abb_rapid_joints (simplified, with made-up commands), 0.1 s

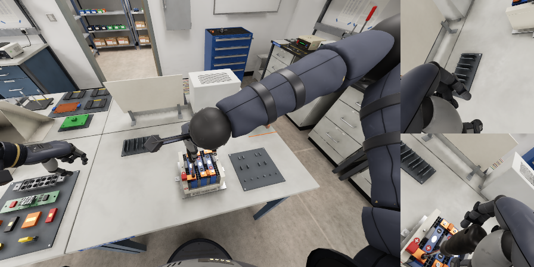R joints 116 20 -106 131 67 -75 103, 398 10 304, 1 0 -100, 97 25 1, 44, tips 15 17 125, 24 76 125, 7 77 125, -10 41 66, -21 39 60. L joints 110 105 -112 122 97 -56 -21, 389 401 243, 0 0 -100, -82 57 0, 19, tips 15 -23 125, 16 -70 125, 6 -43 74, -10 -40 66, -21 -39 59. Torso joints 864. Base. Camera 129 -4 674, 67 -4 -74, -5 -100 0
T_ROB_R: MoveAbsJ [116.4,19.7,-105.6,131.0,66.7,-74.5,102.8], v10, fine, tool0;
T_ROB_R: g_MoveTo 44.2;
T_ROB_R: Set_thumb [15.1,17.0,124.7];
T_ROB_R: Set_index [23.9,75.9,125.2];
T_ROB_R: Set_middle [6.6,76.5,125.5];
T_ROB_R: Set_ring [-10.1,40.7,65.8];
T_ROB_R: Set_little [-21.1,38.7,59.9];
T_ROB_L: MoveAbsJ [110.4,104.7,-111.9,121.7,97.0,-55.7,-21.0], v10, fine, tool0;
T_ROB_L: g_MoveTo 18.7;
T_ROB_L: Set_thumb [15.3,-23.0,124.6];
T_ROB_L: Set_index [15.5,-70.2,125.4];
T_ROB_L: Set_middle [6.4,-43.2,73.8];
T_ROB_L: Set_ring [-9.8,-39.9,66.0];
T_ROB_L: Set_little [-21.0,-39.2,59.4];
Set_torso [864.3];
Set_base [0.0,0.0,0.0];

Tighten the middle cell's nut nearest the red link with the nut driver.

T_ROB_R: MoveAbsJ [116.4,19.8,-105.6,131.0,66.7,-74.5,102.8], v10, fine, tool0;
T_ROB_R: g_MoveTo 44.5;
T_ROB_R: Set_thumb [15.3,17.0,124.8];
T_ROB_R: Set_index [23.8,76.0,125.8];
T_ROB_R: Set_middle [6.6,76.7,124.8];
T_ROB_R: Set_ring [-10.2,40.5,65.1];
T_ROB_R: Set_little [-20.8,38.6,59.9];
T_ROB_L: MoveAbsJ [110.4,104.7,-111.8,121.7,97.0,-55.7,-20.9], v10, fine, tool0;
T_ROB_L: g_MoveTo 18.6;
T_ROB_L: Set_thumb [15.7,-23.3,124.6];
T_ROB_L: Set_index [15.4,-69.9,125.4];
T_ROB_L: Set_middle [6.4,-43.7,73.9];
T_ROB_L: Set_ring [-9.9,-39.8,66.0];
T_ROB_L: Set_little [-20.7,-39.2,59.4];
Set_base [0.1,0.1,0.0];
